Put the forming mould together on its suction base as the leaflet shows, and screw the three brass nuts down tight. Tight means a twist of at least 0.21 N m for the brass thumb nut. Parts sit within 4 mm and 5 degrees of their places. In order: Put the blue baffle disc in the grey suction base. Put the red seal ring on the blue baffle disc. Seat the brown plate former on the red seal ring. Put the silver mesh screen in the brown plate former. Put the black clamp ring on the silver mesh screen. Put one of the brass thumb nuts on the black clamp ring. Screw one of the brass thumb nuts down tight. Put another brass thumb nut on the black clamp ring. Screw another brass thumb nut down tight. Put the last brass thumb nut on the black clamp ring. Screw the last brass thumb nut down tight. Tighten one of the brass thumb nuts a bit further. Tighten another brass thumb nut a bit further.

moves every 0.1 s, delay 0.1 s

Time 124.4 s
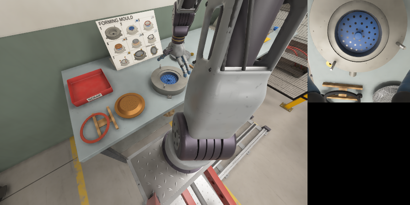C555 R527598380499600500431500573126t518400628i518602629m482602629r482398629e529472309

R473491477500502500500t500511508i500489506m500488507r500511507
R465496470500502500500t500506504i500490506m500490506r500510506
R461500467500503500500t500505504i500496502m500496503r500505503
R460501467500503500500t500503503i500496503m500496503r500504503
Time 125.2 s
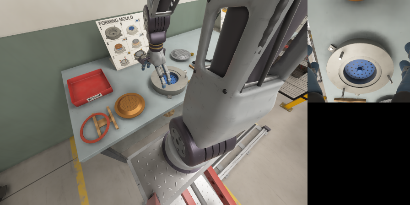C555 R499595356500600500437500578126t518413638i518587639m482586639r482413639e523467291

R460502467499503501500i500502499m500503499r500498499
R460503466499503501500
R460502467499503501500m500502499
R460502467499503501500
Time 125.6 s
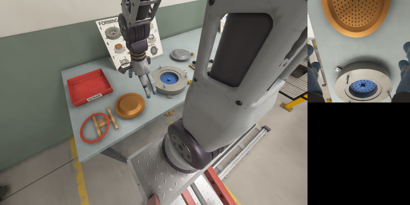C555 R482596341500600500441500580126t518414639i518586639m482586639r482415639e520466286

R460503467499503501500
R460503467499503501500
R460502467499503501500
R460502467500503501500
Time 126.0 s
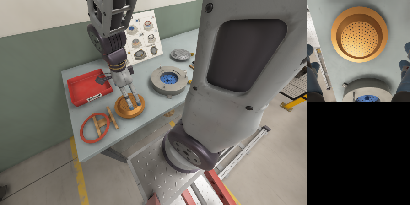C555 R465597327500600500444500583126t518414639i518587639m482586639r482414639e515466284

R459502467500503501500
R459502467499503501500
R460503467499503501500
R460505467499503501500
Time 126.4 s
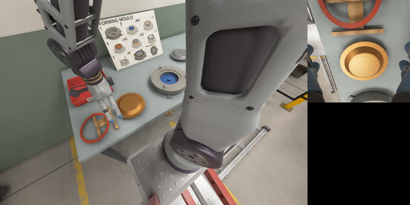C555 R448598312500600501448500586126t518414639i518587639m482586639r482414639e508468282

R461511469499503501500
R465518472499503500500
R477521481499503500500
R488520491
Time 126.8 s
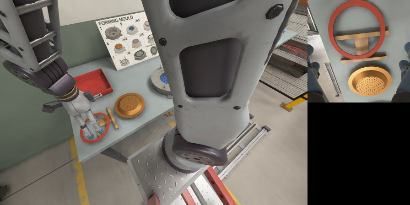C555 R432603298500600500452500588126t518414639i518587639m482586639r482414639e495471281

R495512498
hold
R500500500500500501500
hold
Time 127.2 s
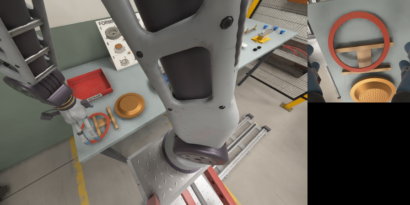C555 R428608296500600500454500589126t518414639i518587639m482586639r482414639e489474282

hold
R500507500503500496500
R499515499506499491500
R498520499506499490500
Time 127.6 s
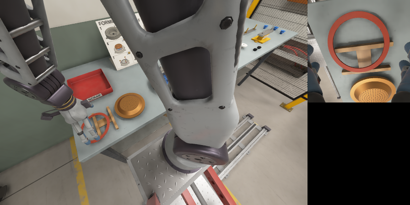C555 R428609296502600502454500589126t518414639i518587639m482586639r482414639e487474281

R499520499506499491500
R500518500
R500514499501500498500
R500507500
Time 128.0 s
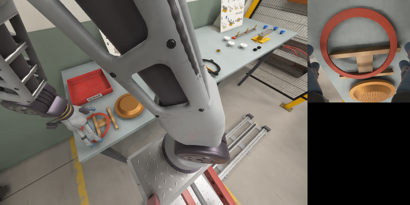C555 R429618296514599510452498588126t518414639i518587639m482586639r482414639e476480281

hold
hold
Rt500503502i500499501m500498502r500501501
Rt500507504i500495503m500494504r500505503
Ri500492506m500491506r500508506
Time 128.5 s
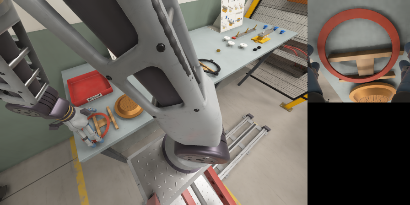C555 R428619296515598509453499588126t518414640i518587639m482586639r482414639e474481281

Rt500505503i500489507m500493504r500510506
Ri500495503m500493504r500505503
Rt500502501i500495502r500505502
Rt500498499i500496502m500497501
